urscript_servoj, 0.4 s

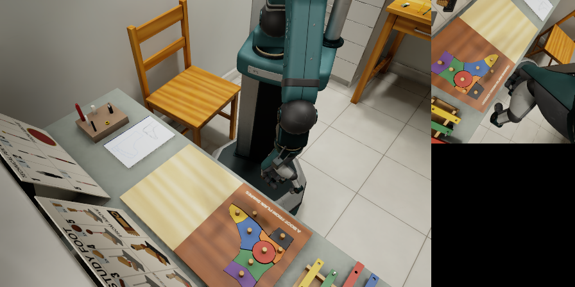R joints -19 32 109 40 135, 528 173 159, 26 54 -80, -36 -72 -60, 29, tips 16 16 107, 16 77 108, 6 43 74. Torso joints 629. Base. Camera 975 164 814, -61 -25 -75, -38 93 0
servoj([-0.3270, 0.5500, 1.8965, 0.6978, 2.3575])
rq_move(178)
set_thumb([0.016, 0.016, 0.107])
set_index([0.016, 0.077, 0.108])
set_middle([0.006, 0.043, 0.074])
set_torso([0.629])
set_base([0.000, 0.000, 0.0000])

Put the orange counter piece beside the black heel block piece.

halt
